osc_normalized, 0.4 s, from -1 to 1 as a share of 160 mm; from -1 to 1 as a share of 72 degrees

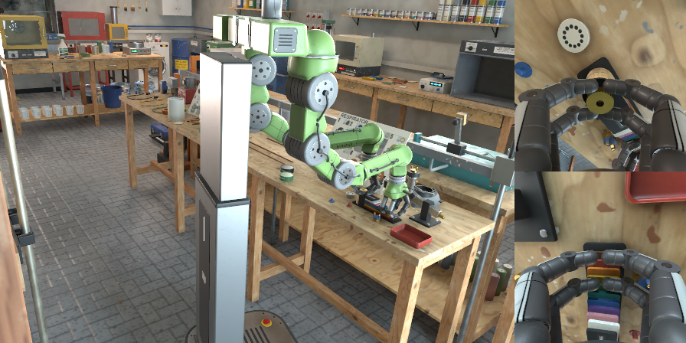R 552 -91 839, 14 4 -99, -96 -23 -14, 3, tips 18 -10 130, 18 9 130, -18 10 130, -18 -9 130. L 511 63 868, 0 0 -100, 93 -35 0, 4, tips 19 10 130, 18 -10 130, -18 -9 130, -18 10 131. Base. Camera -502 -1263 1574, 35 86 -37, 93 -36 5

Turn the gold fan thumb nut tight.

[0.000, 0.000, 0.000, 0.000, 0.000, 0.000, 0.96, 0.000, 0.000, 0.000, 0.000, 0.000, 0.000, 0.000, 0.000, 0.000, 0.000, 0.000, 0.000, -0.004, 0.002, -0.001, -0.001, -0.004, -0.191, 0.70, 0.000, 0.051, 0.000, 0.000, -0.054, 0.002, 0.000, -0.058, 0.003, 0.000, 0.053, 0.000, 0.000, 0.000, 0.000]
